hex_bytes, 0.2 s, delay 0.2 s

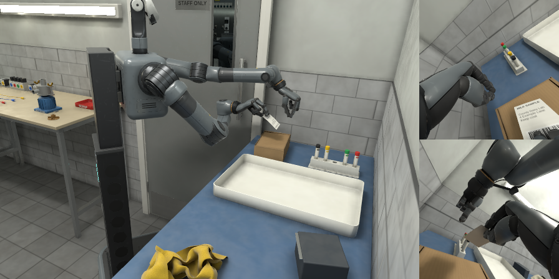R 276 446 1406, 76 49 -42, 38 -87 -32, 0, tips 17 40 123, 24 53 125, 6 53 125, -14 43 56. L 399 448 1414, 5 100 -4, -93 6 35, 0, tips 16 -39 123, 24 -50 124, 6 -44 68, -13 -41 61. Base. Camera 639, 1 38 92, 100 -2 0

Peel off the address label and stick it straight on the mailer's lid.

800800800800800800FFF800800800800800800800800800800800800800800800800800800FFF8008008008008008008008008008008008007ED8007FB
